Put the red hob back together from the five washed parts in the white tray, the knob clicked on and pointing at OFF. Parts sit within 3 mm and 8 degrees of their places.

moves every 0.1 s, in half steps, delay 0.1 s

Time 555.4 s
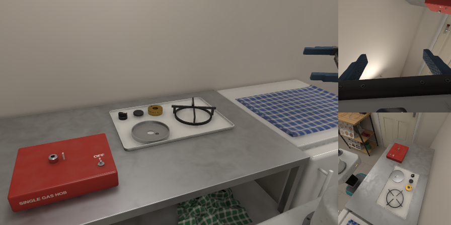C528 R597546418403506523480534408110e615474356

hold
R488502502504498495500
R469508506511494487500
R444514510521488475500
R425520513527482467460
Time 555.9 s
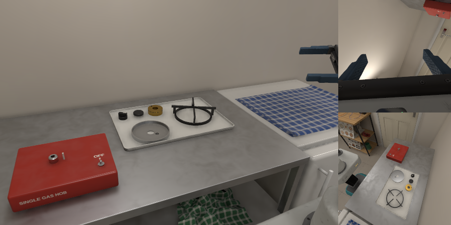C528 R593547418403511521485539409110e613473356

R415524515534476463460
R413530516536474462460
R414530517539474463460
R416530517539472463460
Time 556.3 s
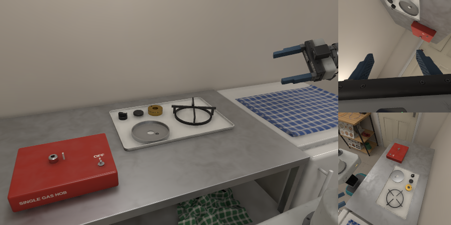C528 R577553421406531510511560421079e603470355

R417530516538470465460
R420532516539470467460
R421532518540468469466
R422530515541468471500
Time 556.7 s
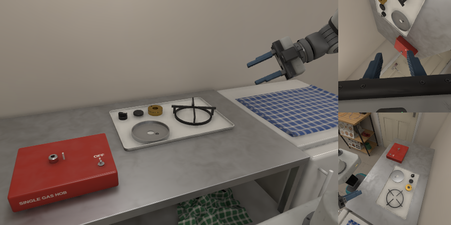C528 R560559425414551503541573445043e594469355

R423530517539466472500
R425530516540466473500
R425530518540464473500
R425530518541462475500
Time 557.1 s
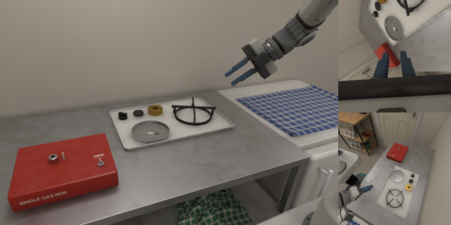C528 R545565428425566500564573479022e586468356

R425530518539462476500
R428532519539462476500
R427532517540462478500
R428530519540460478500
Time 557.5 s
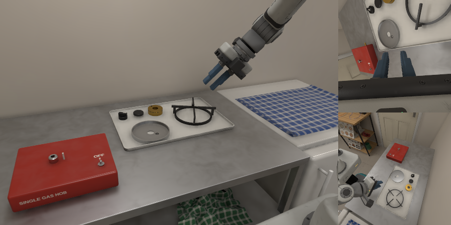C528 R532571431435576501576564512022e578469358

R428530519540460481500
R428530519540460481500
R428532519540458481500
R428530519540458481500
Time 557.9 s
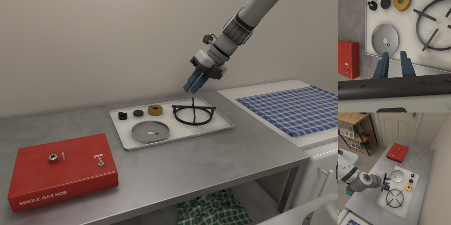C528 R515578435447585507574541553022e570471361

R429532520540458481500
R429532520539460483500
R435538519535464485500
R446548514530468488500
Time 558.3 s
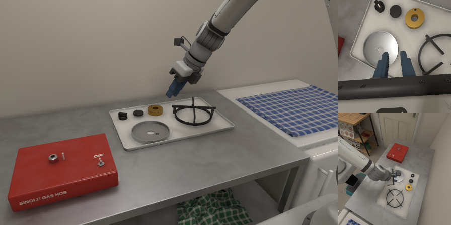C528 R501585439455588516557515580022e561475364

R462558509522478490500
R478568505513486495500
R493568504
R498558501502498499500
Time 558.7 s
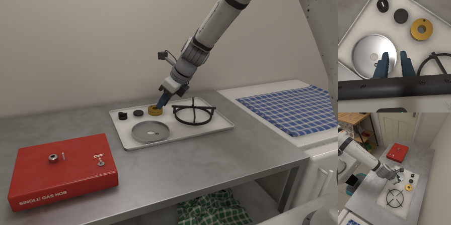C528 R494597441457588522546501589022e553481369

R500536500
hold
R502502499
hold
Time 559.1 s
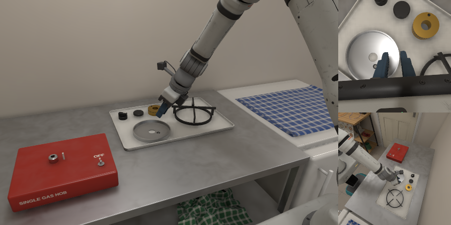C528 R494604441457588522545500589022e551484373

hold
hold
R506510515
R511520528
R513534536
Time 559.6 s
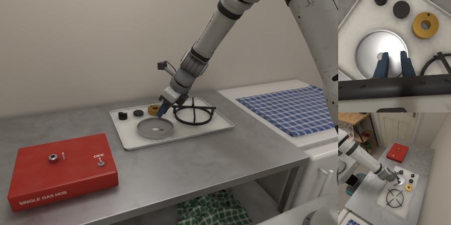C528 R494604442457588522545500589022e551485374

R511538533
R507534521
R504526507
R501514502
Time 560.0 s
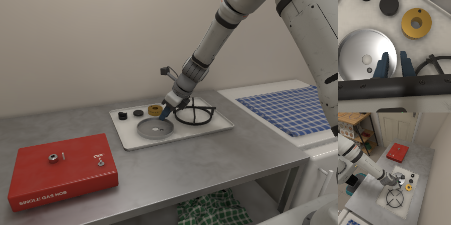C528 R497611448457588522545500589022e550490381

hold
R500500500
R502498499501498502478
hold
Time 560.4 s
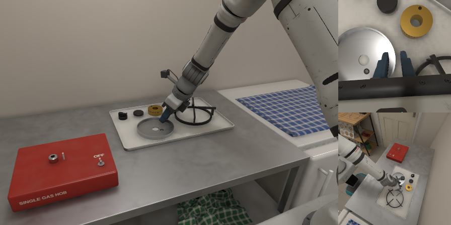C528 R497613449457588522545500589022e550492381

R500500500500500500500
hold
hold
hold
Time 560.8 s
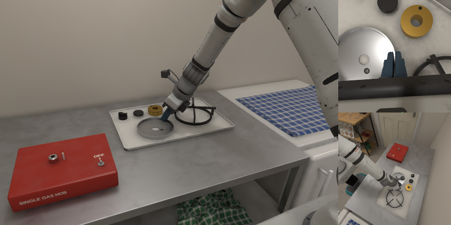C528 R497613448456587522545500589003e550491381

hold
hold
R498484496
R493468492500498500500
R481452478500494500500
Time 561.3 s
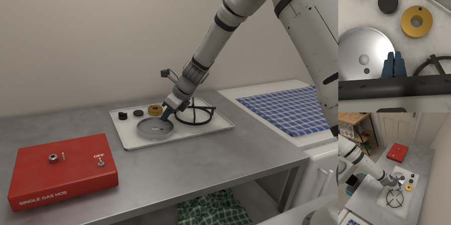C528 R497612448457587522545500589002e550491381

R467450461500490500500
R450454441500486500500
R439462426500482500500
R430468418500480500500
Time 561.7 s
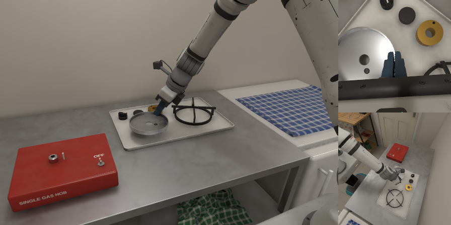C528 R491603441456587520540500592002e549485374

R428470414498478501500
R428472414498478501500
R428474414498478501500
R428476414501480502500
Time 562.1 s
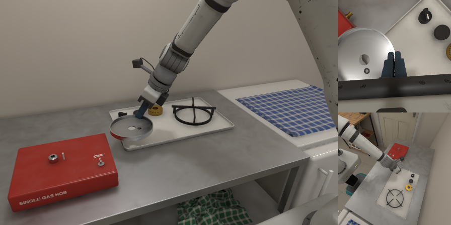C528 R475597423453588512524500597002e545481365

R428478414501480502500
R430478413498478501500
R428478414498478501500
R428480414498478501500
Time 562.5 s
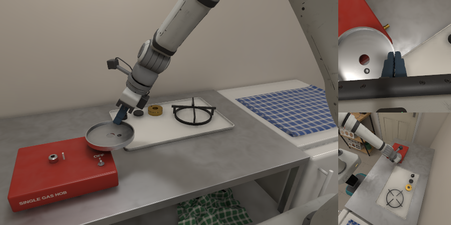C528 R461592405452587505510500600002e541479357

R428482414500478500500
R428484414500478500500
R430486413498480501500
R430486413498480501500
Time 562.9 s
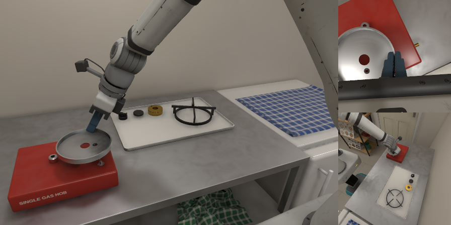C528 R446589388452588498495499600002e535479350

R431488415498480501500
R434494422500480500500
R446502434500484500500
R462508452499488503500
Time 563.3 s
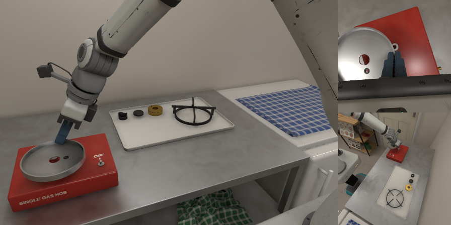C528 R433588372453588492482499598002e529481344

R477508471499492503500
R491506487
hold
hold
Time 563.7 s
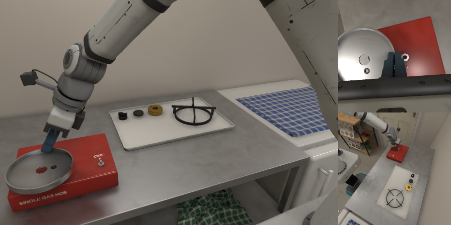C528 R429589366452587489477499597002e525483342

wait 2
R497502520
R492506543
R486512567497500499500
R483514578
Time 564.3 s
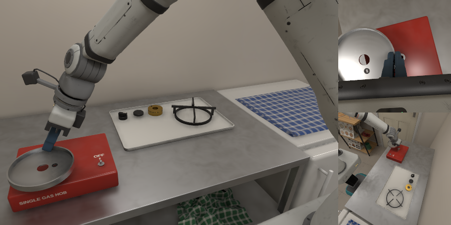C528 R428590370452587489477499597002e524484344

R487514576
R490514565
R492512543
R494508526
